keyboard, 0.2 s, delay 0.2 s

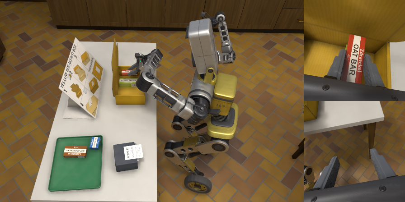R 300 1112 1508, -74 67 -4, -6 0 100, 60. L -115 1165 1203, -77 64 -1, -2 -1 100, 33. Base. Camera 1287, 1 77 64, 100 -2 0

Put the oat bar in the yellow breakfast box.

L> a1 f3 x13
